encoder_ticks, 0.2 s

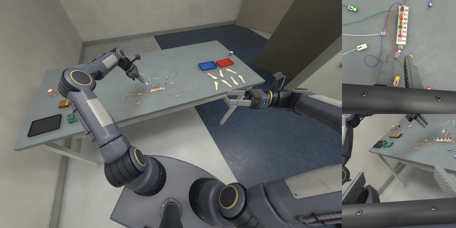R joints 17 23 6 95 52 84 86, 450 -124 1142, -3 97 -23, 90 -7 -42, 110. L joints 44 45 35 58 -17 67 -73, 599 419 977, 29 -36 -89, -80 -60 -2, 16. Torso joints 519. Camera 40 23 1521, 53 17 -83, 31 -95 0
2246,2308,2118,3133,2641,3009,3031,110,2545,2560,2443,2709,1853,2815,1222,16,519

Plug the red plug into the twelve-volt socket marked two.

2246,2308,2118,3133,2641,3009,3031,110,2556,2546,2447,2700,1861,2840,1211,16,519
